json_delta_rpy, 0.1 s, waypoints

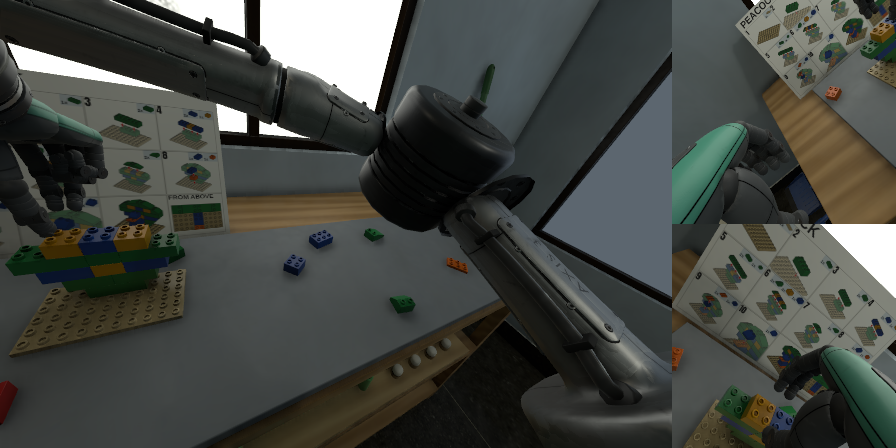R 592 118 159, 1 1 -100, 100 1 1, 36, tips 15 20 125, 23 72 126, 7 71 125, -10 42 56, -22 41 51. L 401 420 217, -1 0 -100, -100 9 1, 53, tips 15 -13 125, 21 -81 125, 4 -81 126, -12 -82 122, -27 -84 109. Base. Head -28 12. Camera 260 -44 341, 71 -47 -52, -44 -88 19

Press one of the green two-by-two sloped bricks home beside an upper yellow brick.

{"right": {"position": {"x": -24.6, "y": -64.9, "z": 7.3}, "rotation": {"roll": -0.1, "pitch": -0.2, "yaw": 11.6}, "grip": 0.56, "thumb": {"thumb_x": 0.1, "thumb_y": -8.1, "thumb_z": 0.0}, "index": {"index_x": -0.2, "index_y": 8.4, "index_z": -0.1}, "middle": {"middle_x": 0.0, "middle_y": 9.1, "middle_z": 0.0}, "ring": {"ring_x": 0.0, "ring_y": -1.5, "ring_z": 5.0}, "little": {"little_x": 0.9, "little_y": -2.9, "little_z": 6.2}}, "left": {"position": {"x": -0.1, "y": -0.9, "z": 0.8}, "rotation": {"roll": -0.3, "pitch": -0.1, "yaw": 0.1}, "grip": 0.56, "thumb": {"thumb_x": 0.0, "thumb_y": 0.3, "thumb_z": 0.0}, "index": {"index_x": -0.1, "index_y": -0.4, "index_z": 0.6}, "middle": {"middle_x": 0.0, "middle_y": 0.1, "middle_z": 0.0}, "ring": {"ring_x": 0.0, "ring_y": -0.3, "ring_z": 0.0}}, "base": {"forward": 0.2, "left": -0.5, "turn_left": 0.0}, "head": {"pan": 0.6, "tilt": -0.2}}
